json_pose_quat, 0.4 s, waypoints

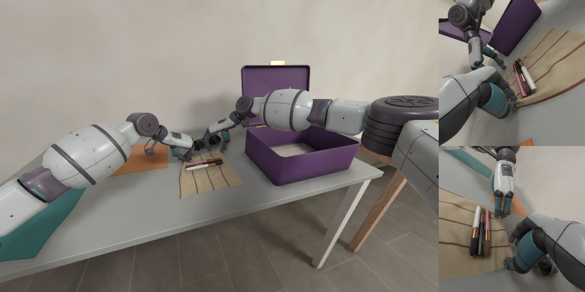R 946 -199 838, 11 8 -99, 43 90 12, 42, tips 21 27 153, 30 89 155, 6 89 154. L 918 -43 823, 36 -5 -93, -11 99 -9, 0, tips 22 -53 151, 30 -69 155, 6 -65 152. Base. Head -16 28. Camera 278 -25 1213, 85 -24 -47, -28 -96 0
{"right": {"position": [0.946, -0.199, 0.838], "rotation": [0.044, 0.222, 0.973, 0.050], "gripper": 0.042, "thumb": [0.021, 0.027, 0.153], "index": [0.030, 0.089, 0.155], "middle": [0.006, 0.089, 0.154]}, "left": {"position": [0.918, -0.043, 0.823], "rotation": [0.181, -0.064, 0.981, -0.035], "gripper": 0.000, "thumb": [0.022, -0.053, 0.151], "index": [0.030, -0.069, 0.155], "middle": [0.006, -0.065, 0.152]}, "base": [0.000, 0.000, 0.000], "head": [-0.281, 0.485]}

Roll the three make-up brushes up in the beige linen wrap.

{"right": {"position": [0.947, -0.199, 0.830], "rotation": [0.018, 0.262, 0.964, 0.050], "gripper": 0.043, "thumb": [0.021, 0.026, 0.153], "index": [0.030, 0.089, 0.154], "middle": [0.006, 0.090, 0.154]}, "left": {"position": [0.918, -0.042, 0.820], "rotation": [0.180, -0.064, 0.981, -0.034], "gripper": 0.001, "thumb": [0.025, -0.072, 0.143], "index": [0.029, -0.053, 0.148], "middle": [0.007, -0.062, 0.151]}}
